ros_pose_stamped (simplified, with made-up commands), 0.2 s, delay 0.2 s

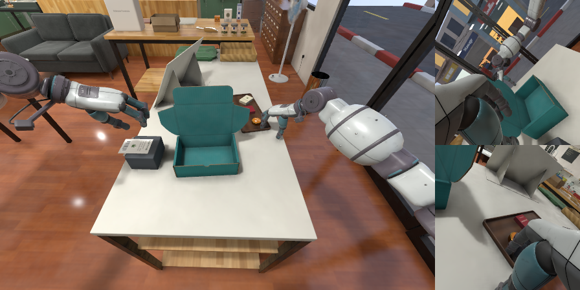R 825 -261 825, 3 2 -100, 77 64 3, 72, tips 22 20 157, 29 109 158, 6 115 155. L 638 263 1026, 34 -22 -91, -8 96 -26, 40, tips 22 -28 153, 30 -88 155, 6 -88 154. Base. Head 0 47. Camera 221 0 1372, 68 0 -73, 0 -100 0
right_pose: {position: {x: 0.8246, y: -0.2614, z: 0.8247}, orientation: {x: 0.423, y: 0.906, z: 0.014, w: 0.010}}
right_gripper: {position: 0.0715}
right_thumb: {thumb_x: 0.0221, thumb_y: 0.0202, thumb_z: 0.1571}
right_index: {index_x: 0.0293, index_y: 0.1093, index_z: 0.1580}
right_middle: {middle_x: 0.0061, middle_y: 0.1149, middle_z: 0.1552}
left_pose: {position: {x: 0.6382, y: 0.2628, z: 1.0258}, orientation: {x: -0.063, y: 0.976, z: -0.123, w: 0.169}}
left_gripper: {position: 0.0397}
left_thumb: {thumb_x: 0.0216, thumb_y: -0.0279, thumb_z: 0.1530}
left_index: {index_x: 0.0300, index_y: -0.0879, index_z: 0.1546}
left_middle: {middle_x: 0.0058, middle_y: -0.0882, middle_z: 0.1544}
base: {forward: 0.0000, left: 0.0000, turn_left: 0.000}
head: {pan: -0.002, tilt: 0.822}

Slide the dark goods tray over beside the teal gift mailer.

right_pose: {position: {x: 0.7499, y: -0.2701, z: 0.8246}, orientation: {x: 0.410, y: 0.912, z: 0.012, w: 0.007}}
right_gripper: {position: 0.0691}
right_thumb: {thumb_x: 0.0220, thumb_y: 0.0193, thumb_z: 0.1571}
right_index: {index_x: 0.0292, index_y: 0.1084, index_z: 0.1579}
right_middle: {middle_x: 0.0061, middle_y: 0.1150, middle_z: 0.1552}
left_pose: {position: {x: 0.6383, y: 0.2629, z: 1.0257}, orientation: {x: -0.063, y: 0.976, z: -0.122, w: 0.168}}
left_gripper: {position: 0.0394}
left_thumb: {thumb_x: 0.0218, thumb_y: -0.0277, thumb_z: 0.1531}
left_middle: {middle_x: 0.0058, middle_y: -0.0877, middle_z: 0.1544}
base: {forward: 0.0000, left: 0.0001, turn_left: 0.000}
head: {pan: -0.004, tilt: 0.821}
